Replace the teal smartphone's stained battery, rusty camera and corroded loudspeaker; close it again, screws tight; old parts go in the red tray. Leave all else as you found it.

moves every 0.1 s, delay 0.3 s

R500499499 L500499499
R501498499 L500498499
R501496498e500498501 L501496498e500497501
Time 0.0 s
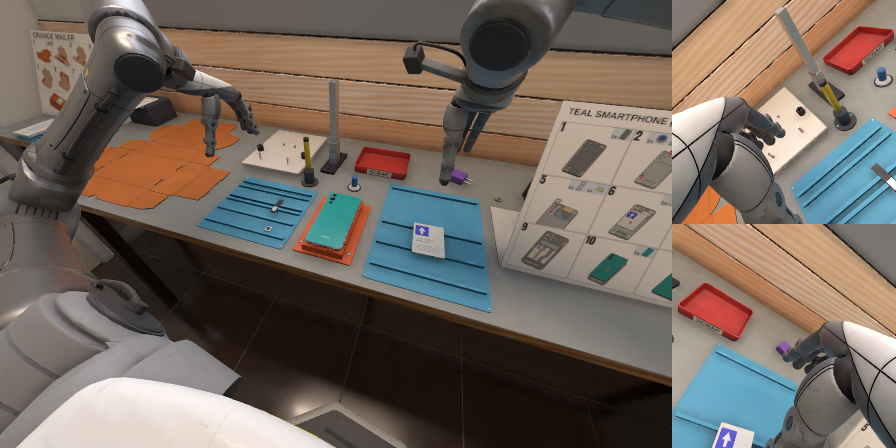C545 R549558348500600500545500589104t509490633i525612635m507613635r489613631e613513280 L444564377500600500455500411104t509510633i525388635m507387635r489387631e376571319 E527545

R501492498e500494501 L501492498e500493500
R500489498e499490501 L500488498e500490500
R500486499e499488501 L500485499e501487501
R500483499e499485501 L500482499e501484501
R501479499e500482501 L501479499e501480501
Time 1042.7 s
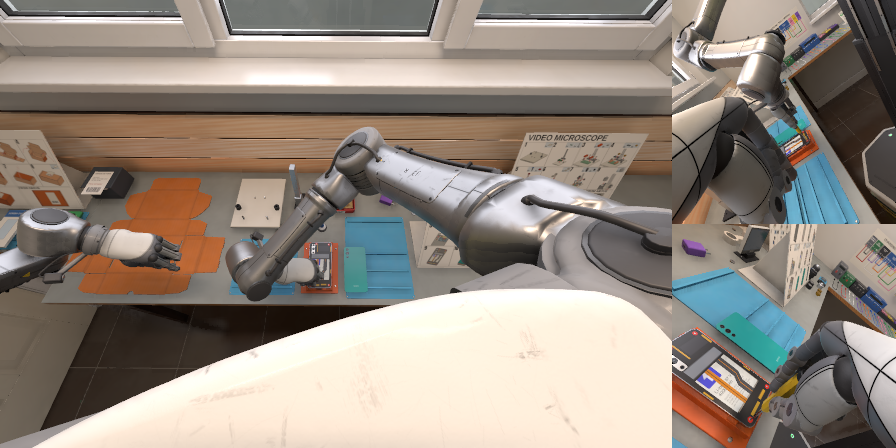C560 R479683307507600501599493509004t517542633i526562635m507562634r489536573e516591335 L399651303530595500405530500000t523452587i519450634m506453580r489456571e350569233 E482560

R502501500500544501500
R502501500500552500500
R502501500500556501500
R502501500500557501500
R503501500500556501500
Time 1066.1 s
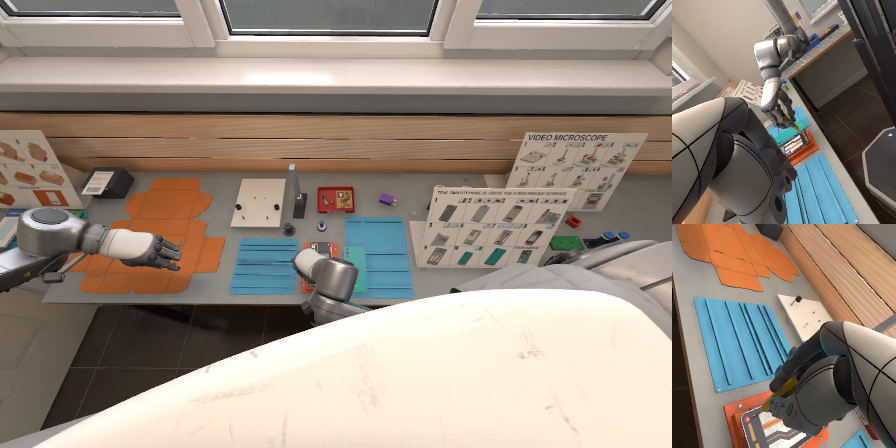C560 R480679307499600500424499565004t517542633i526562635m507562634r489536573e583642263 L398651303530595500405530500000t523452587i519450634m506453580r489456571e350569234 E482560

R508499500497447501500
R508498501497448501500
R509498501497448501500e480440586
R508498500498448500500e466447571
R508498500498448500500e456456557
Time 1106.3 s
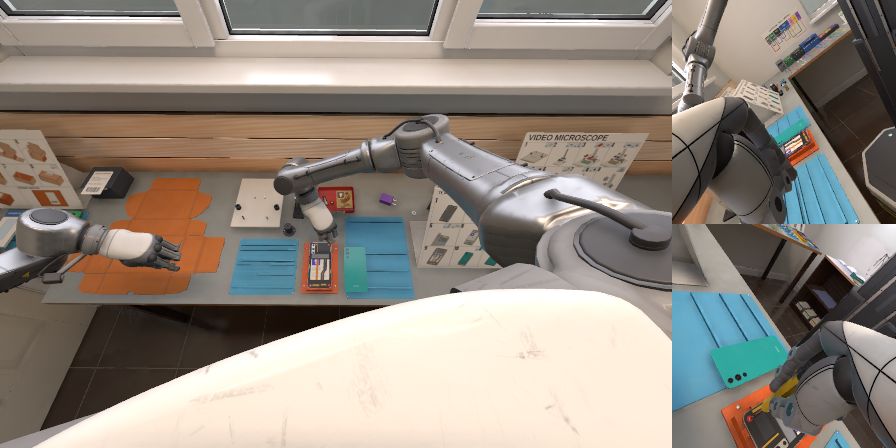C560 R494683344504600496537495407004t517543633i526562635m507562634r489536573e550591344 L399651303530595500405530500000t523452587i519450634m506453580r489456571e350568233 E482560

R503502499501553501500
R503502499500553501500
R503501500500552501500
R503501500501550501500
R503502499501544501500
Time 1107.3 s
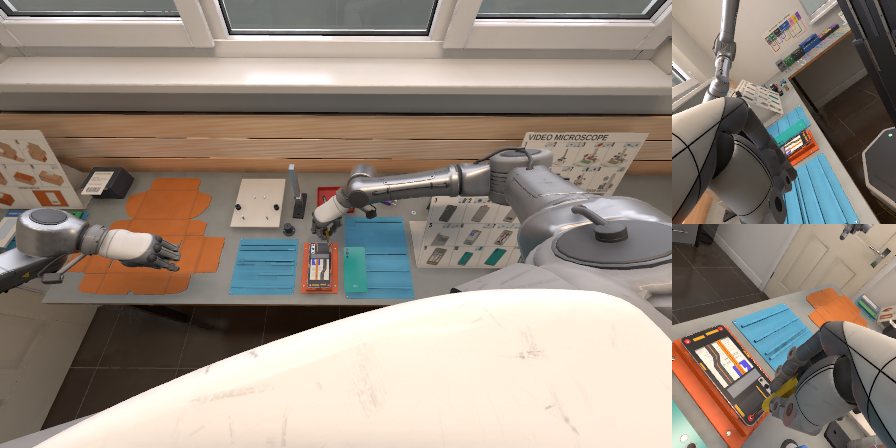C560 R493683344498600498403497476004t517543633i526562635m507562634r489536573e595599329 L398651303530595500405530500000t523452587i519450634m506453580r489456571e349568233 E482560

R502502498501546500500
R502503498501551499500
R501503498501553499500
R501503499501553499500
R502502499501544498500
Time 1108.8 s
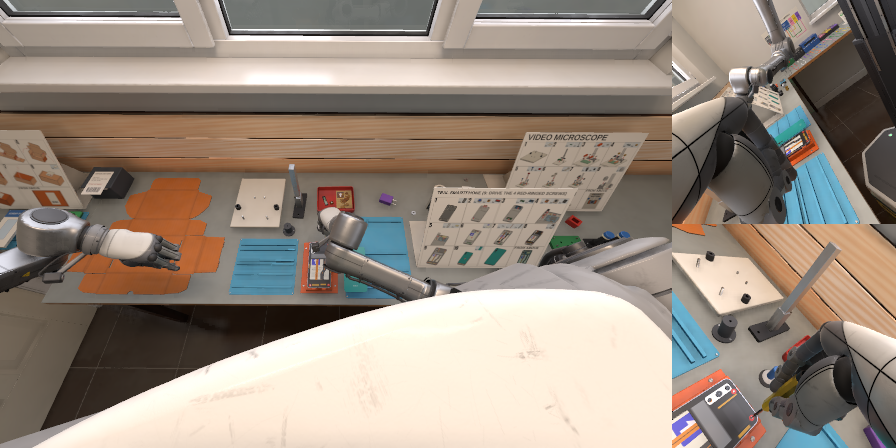C560 R493682344499600501462499593004t517542633i526562635m507562634r489536573e578642273 L398651303530595500405530500000t523452587i519450634m506453580r489456571e349569234 E482560

hold
hold
R502499499500497500500
R502498499500492500500
R502497499500483501500
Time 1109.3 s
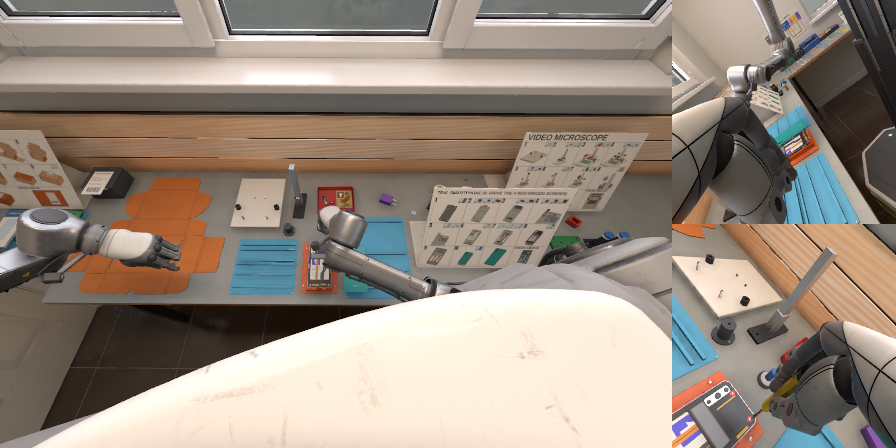C560 R493680344499600501462499593004t517542633i526562635m507562634r489536573e578642273 L398651303530595500405530500000t523452587i519450634m506453580r489456571e349568233 E482560

R503496500500475501500
R503497500500470502500
R503497499499470502500
R503497499499476502500
R502497499499484501500
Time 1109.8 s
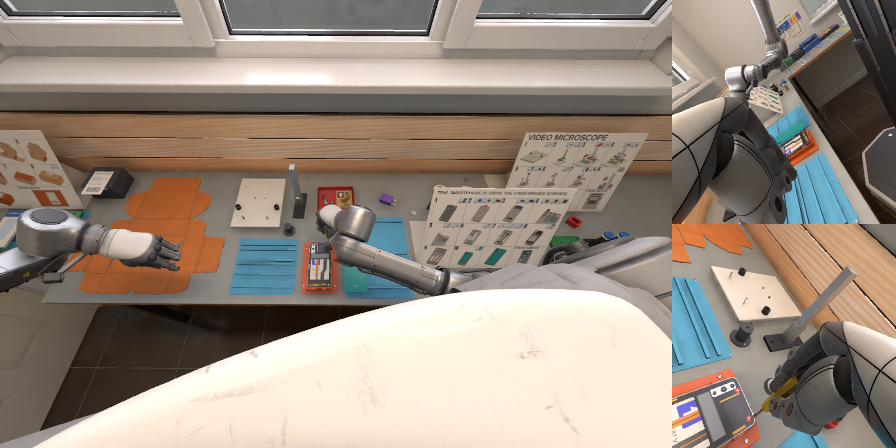C560 R494679344498600501434498575004t517542633i526562635m507562634r489536573e589636283 L398651303530595500405530500000t523452587i519450634m506453580r489456571e349569234 E482560

hold
hold
R501499499500499501500
hold
hold
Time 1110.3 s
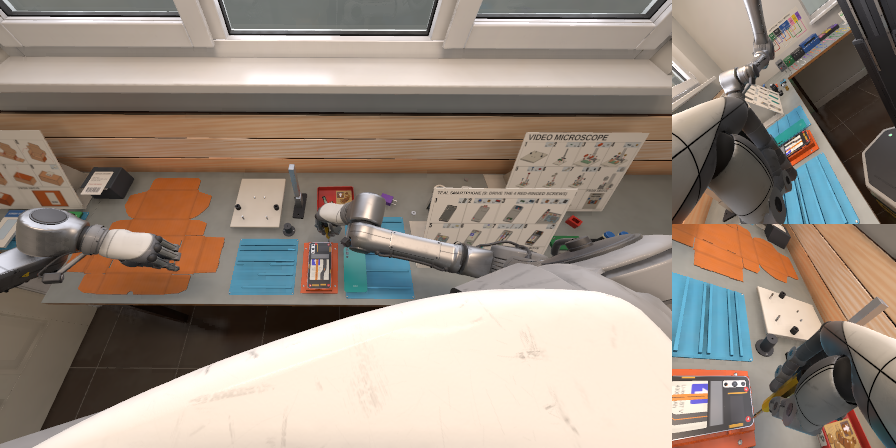C560 R494679344497600500417498556004t517542633i526562635m507562634r489536573e597629293 L398651303530595500405530500000t523452587i519450634m506453580r489456571e349568233 E482560

hold
Re494506493
Re488513482
Re484517476
Re486513482
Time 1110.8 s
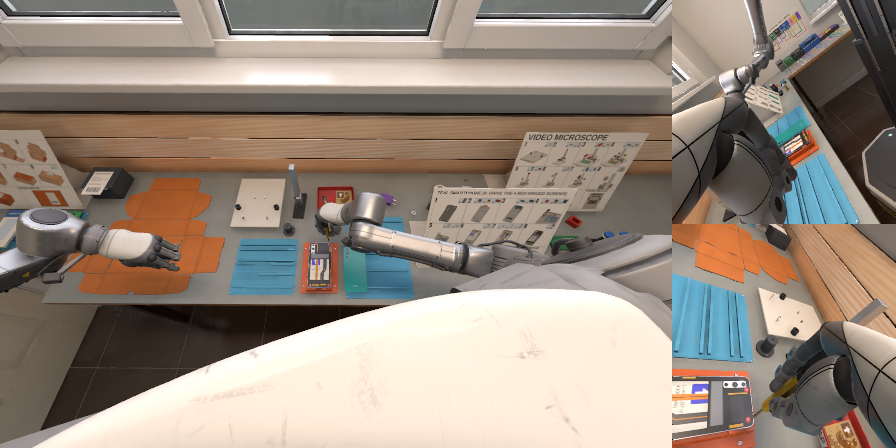C560 R494679344496600499417497556004t517542633i526562635m507562634r489536573e596629292 L398651303530595500405530500000t523452587i519450634m506453580r489456571e349568233 E482560

R501500499
hold
hold
hold
R501499499500499500500
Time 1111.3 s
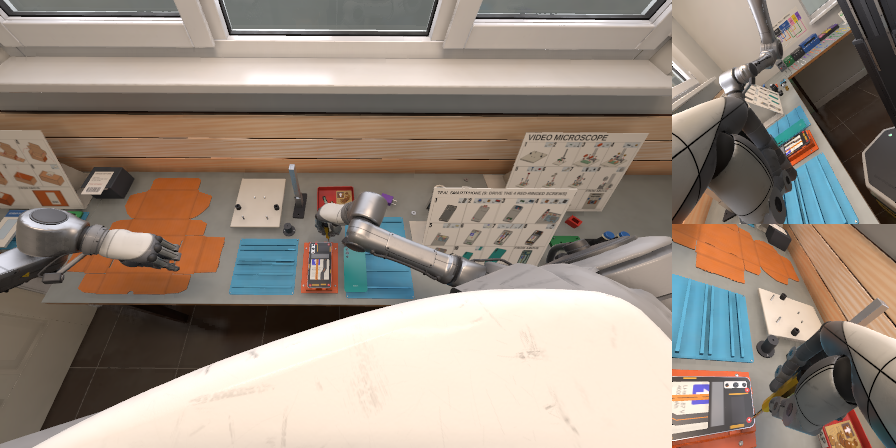C560 R494679344496600499417497556004t517542633i526562635m507562634r489536573e592634285 L398651303530595500405530500000t523452587i519450634m506453580r489456571e349569234 E482560

R501499499500494500500
R501499500500486500500
R501499500500473500500
R502499500500461500500
R502499501499454501500e511449571
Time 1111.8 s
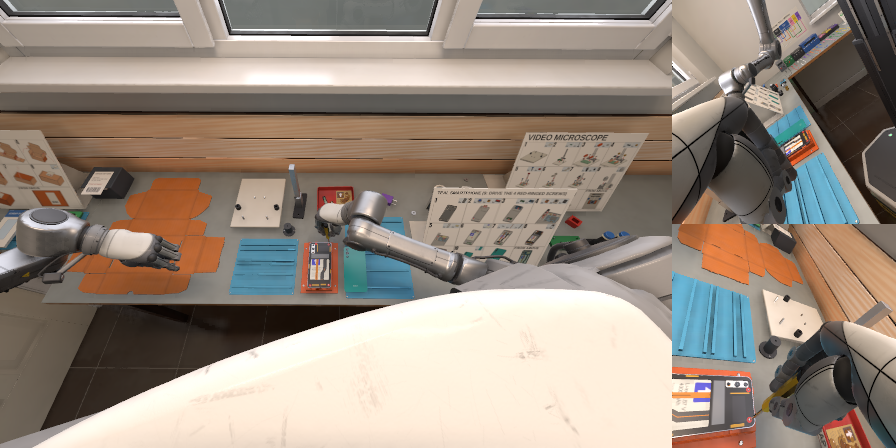C560 R494679344497600499414497551004t517542633i526562635m507562634r489536573e593633286 L398651303530595500405530500000t523452587i519450634m506453580r489456571e349569234 E482560

R502498501498451501500
R502497501499449500500e481456562
R501497501499449500500
R500497499498449500500
R500497499498448500500
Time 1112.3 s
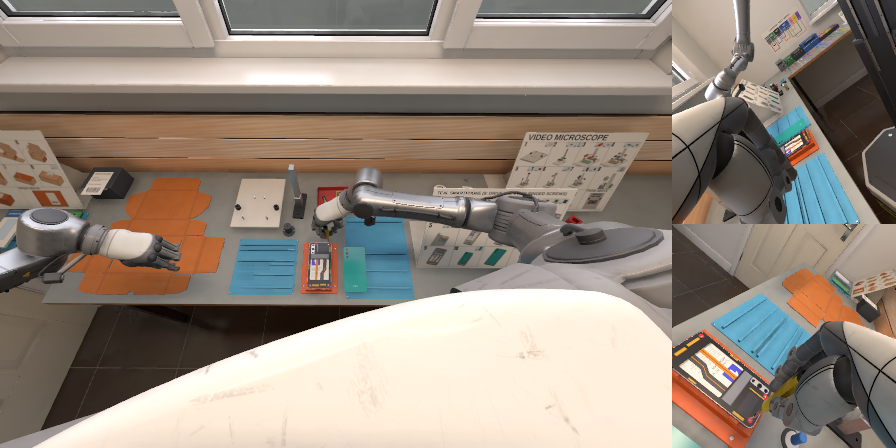C560 R494679343499600498405498469004t517542633i526562635m507562634r489536573e596609320 L398651303530595500405530500000t523452587i519450634m506453580r489456571e349569233 E482560

R500497499498448500500
R500498499499448500500
R500498499499448499500
R500498499500448499500
R500498499500449499500
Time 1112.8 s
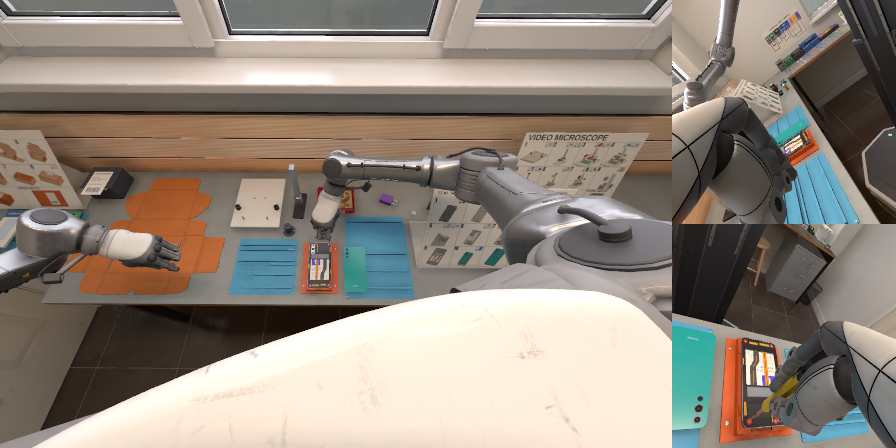C560 R494679343500600497467498406004t517542633i526562635m507562634r489536573e574600336 L398651302530595500405530500000t523452587i519450634m506453580r489456571e349568233 E482560

R501499499500449499500
R501499498500448498500e459490506
R500499498501448499500e462480510
R500499499501449499500e466476511
R501499500501452499500e470473511
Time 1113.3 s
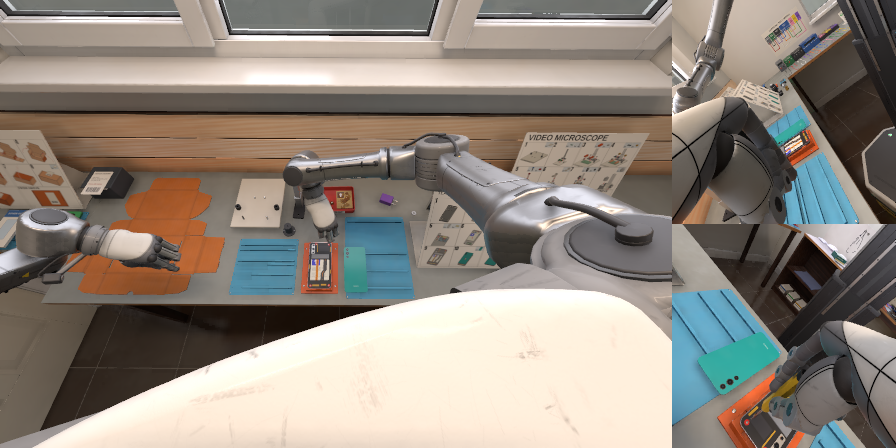C560 R495679343502600498548497412004t517542633i526562635m507562634r489536573e556597341 L398651302530595500405530500000t523452587i519450634m506453580r489456571e350568233 E482560

R502500499500460499500
R502501499500470499500
R502502498500483500500
R501502499500493500500
hold
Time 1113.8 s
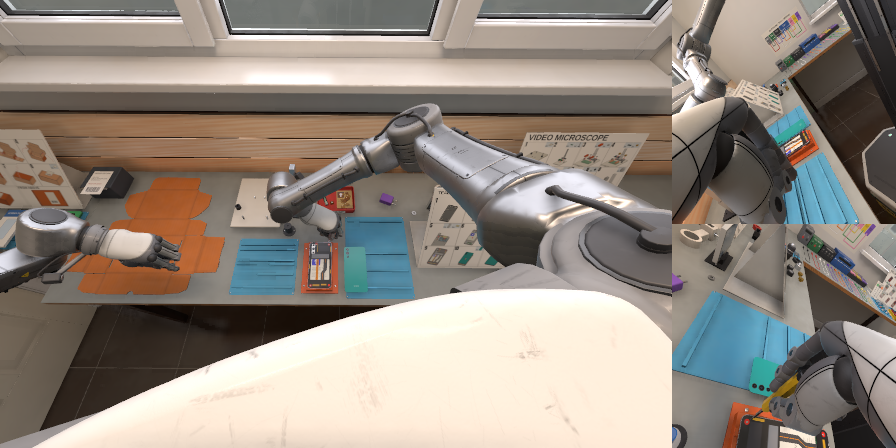C560 R495679343503600501598497479004t517542633i526562635m507562634r489536573e541586346 L399650302530595500405530500000t523452587i519450634m506453580r489456571e350568233 E482560

hold
R501499499501500500500
hold
hold
R500499500499500499500e491496500
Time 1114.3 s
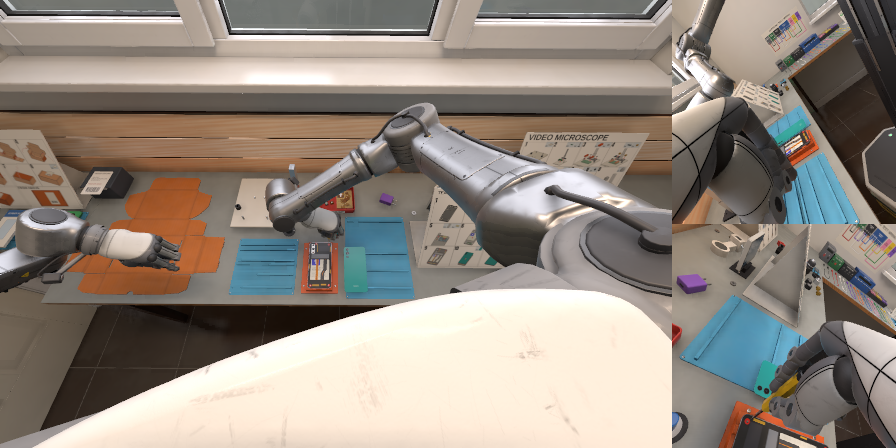C560 R494680343503600502599497486004t517542633i526562635m507562634r489536573e540586345 L399650302530595500405530500000t523452587i519450634m506453580r489456571e350568233 E482560

R499500501498500498500e486493500
R499501500e486494500
R500503500500500499500e490496500
R501504499e493500499
R501504500e496502498
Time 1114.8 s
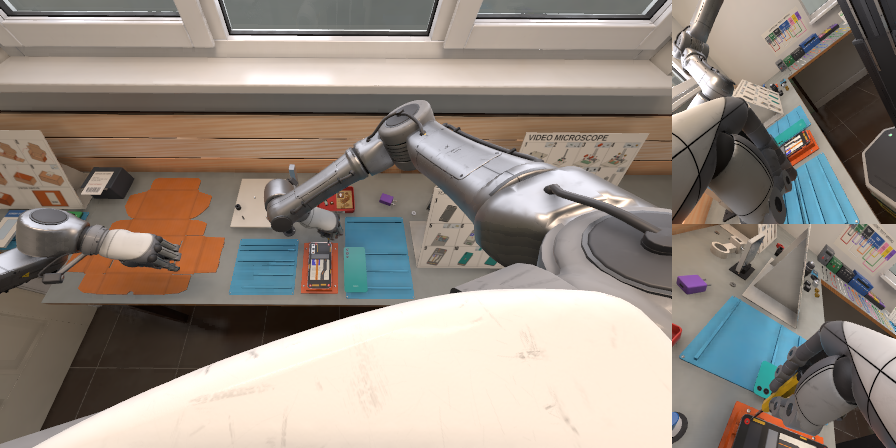C560 R494681344505600501599495486004t517542633i526562635m507562634r489536573e537584346 L398651302530595500405530500000t523452587i519450634m506453580r489456571e350568233 E482560

hold
hold
hold
hold
R501500499
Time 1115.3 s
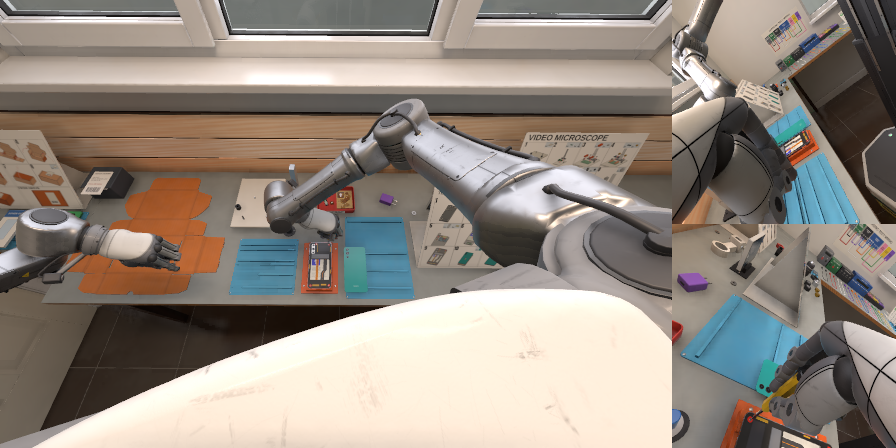C560 R494682344506600501599494486004t517542633i526562635m507562634r489536573e535584345 L399651302530595500405530500000t523452587i519450634m506453580r489456571e350568233 E482560

R502501499
R502502499
hold
R501501499
hold
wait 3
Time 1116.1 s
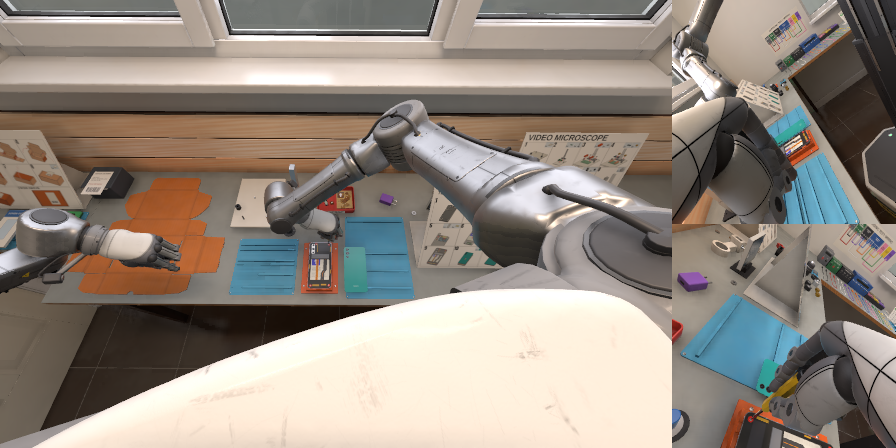C560 R494683344506600501599494486004t517543633i526562635m507562634r489536573e535584345 L399651303530595500405530500000t523452587i519450634m506453580r489456571e350568233 E482560

hold
R501501500
R500501500
hold
R501501499500506500500
R501501499500516500500
R501501500500529501500
R502501500500542501500
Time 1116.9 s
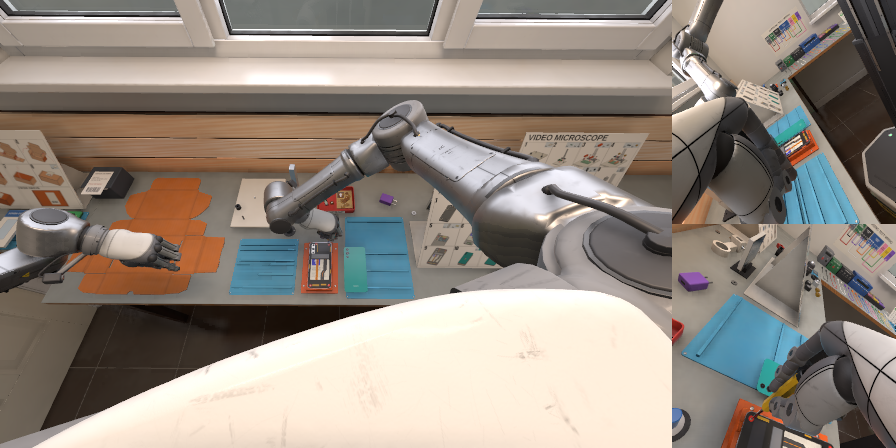C560 R494683344506600501599494485004t517542633i526562635m507562634r489536573e535585345 L399651303530595500405530500000t523452587i519450634m506453580r489456571e350568233 E482560

R502501500500551501500
R502501500500554500500
R502502500500554500500
R502501500500554501500
R502501499500554501500
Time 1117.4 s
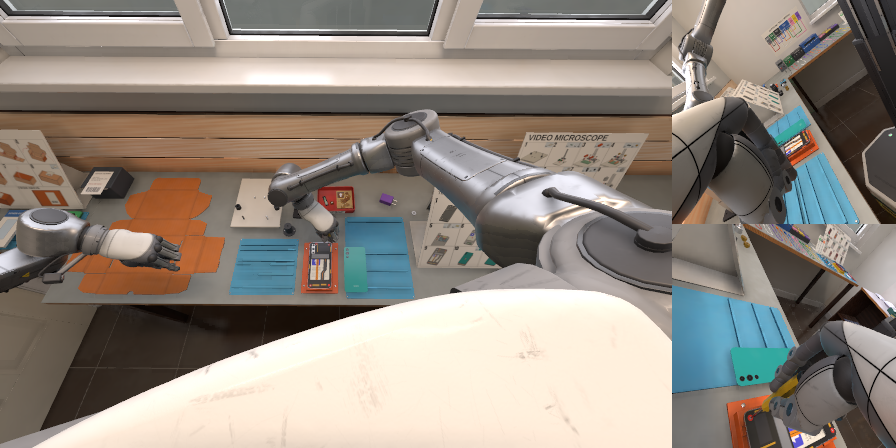C560 R494683344505600497561495421004t517542633i526562635m507562634r489536573e544589345 L399651303530595500405530500000t523452587i519450634m506453580r489456571e350568233 E482560

R503501499500554501500
R503502500500554501500
R503502500501554502500
R503501499501553501500
R503501499501551501500
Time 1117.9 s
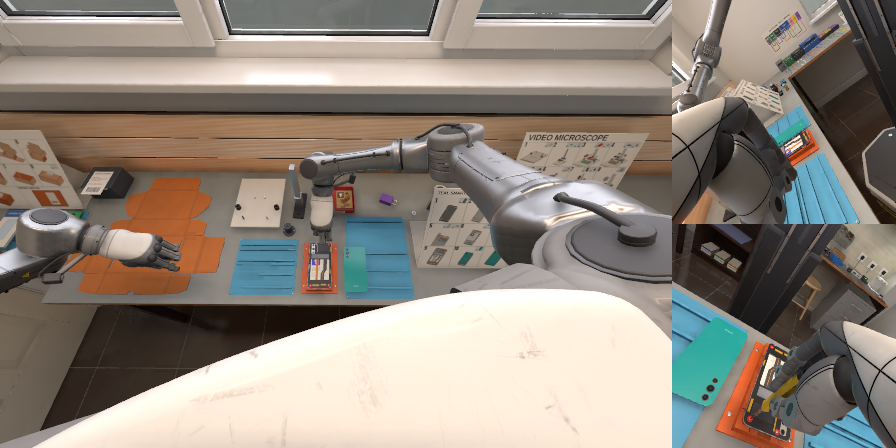C560 R493683344501600495470496405004t517543633i526562635m507562634r489536573e568593342 L398651302530595500405530500000t523452587i519450634m506453580r489456571e349568233 E482560

R502502499501546501500
R502502499501540501500
R502502498501535501500
R501502498501532501500
R501502498501533501500
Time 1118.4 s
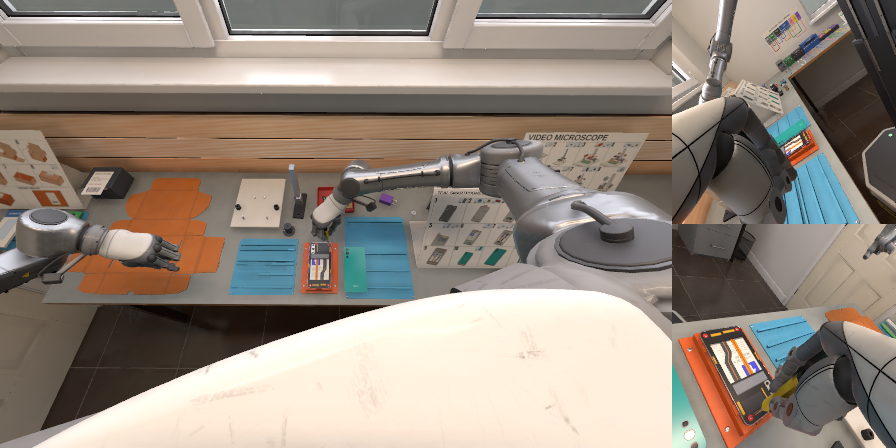C560 R493683344499600498408498460004t517542633i526562635m507562634r489536573e591596333 L398651303530595500405530500000t523452587i519450634m506453580r489456571e349569233 E482560

R501502498501537500500
R501502498501543500500
R501503498501549500500
R502502499501553499500
R502502499501554498500
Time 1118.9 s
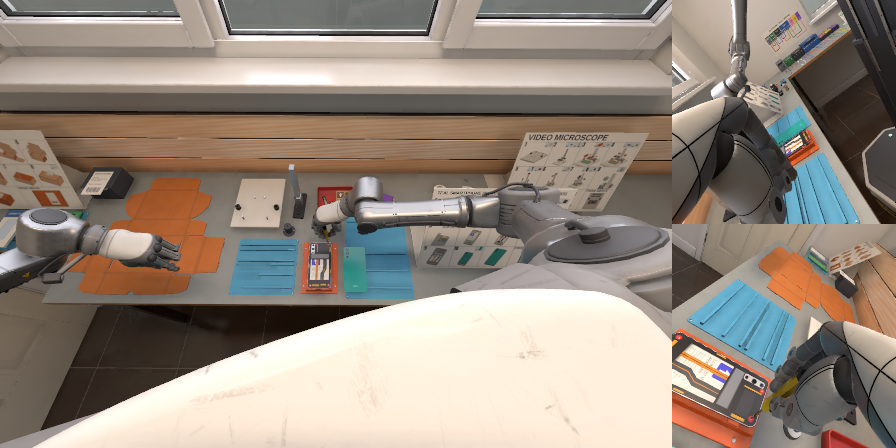C560 R493683344498600499401498515004t517542633i526562635m507562634r489536573e599609318 L398651303530595500405530500000t523452587i519450634m506453580r489456571e349568233 E482560

R501503499501549498500
R501503499501539499500
R502503499501525499500
R502503498501511499500
hold
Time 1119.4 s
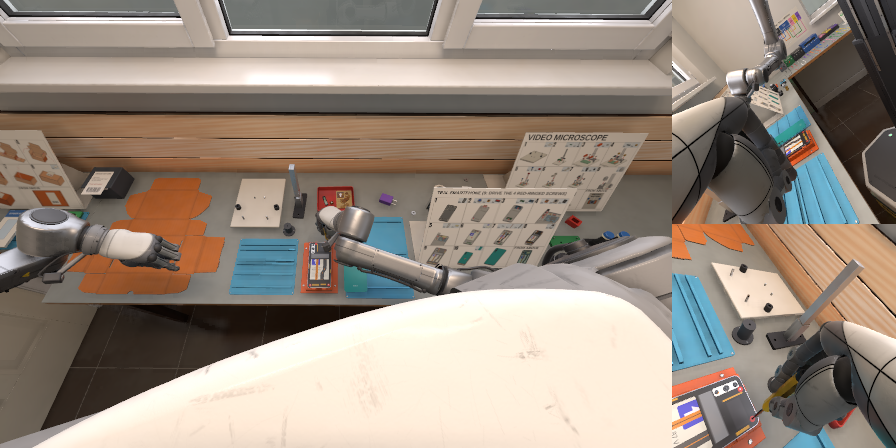C560 R493683345498600500454499589004t517542633i526562635m507562634r489536573e582640277 L398651303530595500405530500000t523452587i519450634m506453580r489456571e350569234 E482560

hold
hold
R501498499
R501496499
R501494500
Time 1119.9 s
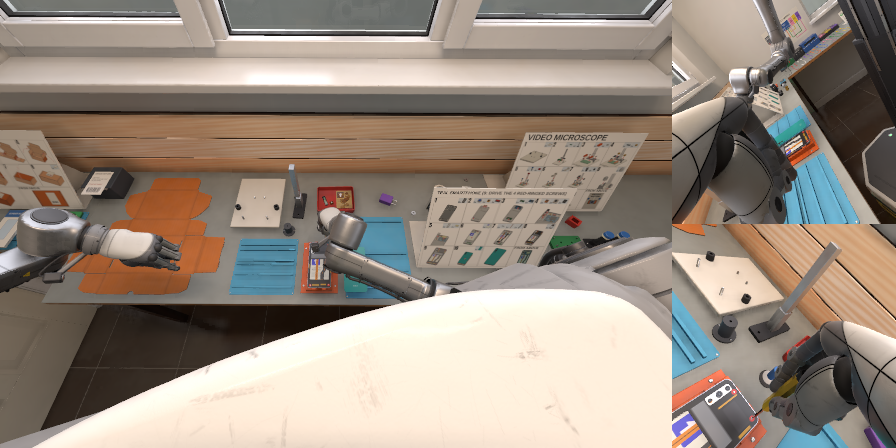C560 R493683344499600501462498593004t517542633i526562635m507562634r489536573e578642274 L398651303530595500405530500000t523452587i519450634m506453580r489456571e349569234 E482560

R502493500
R502494499
hold
hold
hold
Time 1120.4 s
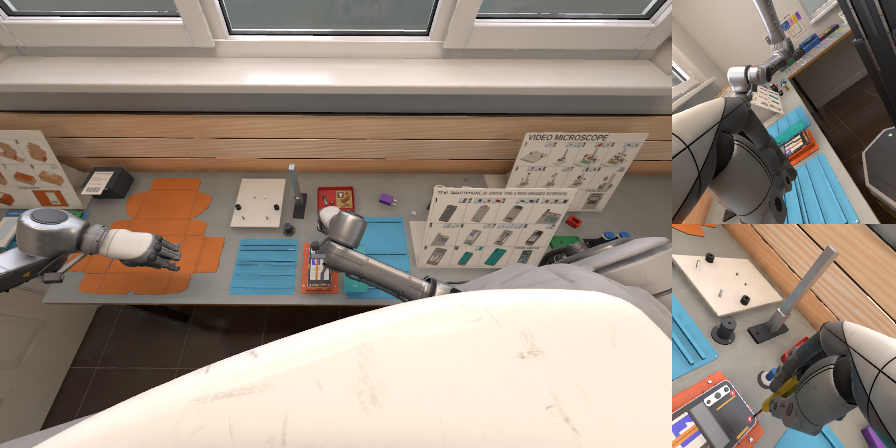C560 R494681344499600501462499593004t517542633i526562635m507562635r489536573e578641274 L398651303530595500405530500000t523452587i519450634m506453580r489456571e349569233 E482560

R501499500500497500500
R501498499500492500500
R502497499500484501500
R503497499500476501500
R503496499499470502500
R503497500499469502500
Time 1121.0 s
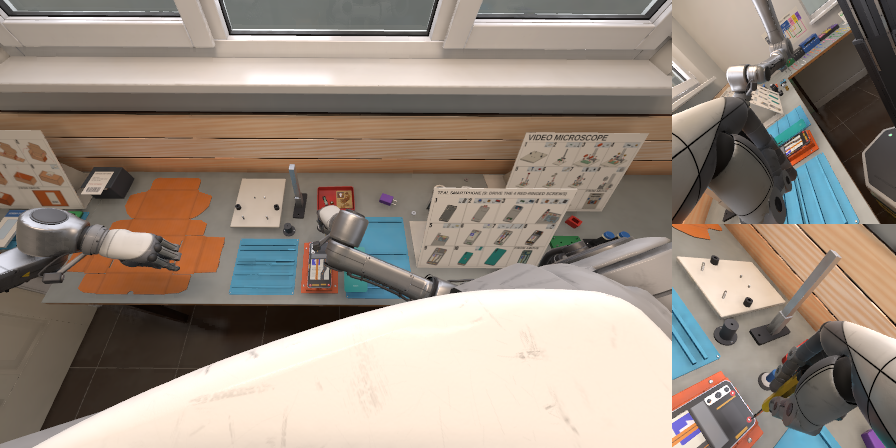C560 R493680344499600501455499589004t517542633i526562635m507562634r489536573e583640277 L398651303530595500405530500000t523452587i519450634m506453580r489456571e350569234 E482560

R503497500499476502500e527475535
R502498499499484502500
R502498499
hold
hold
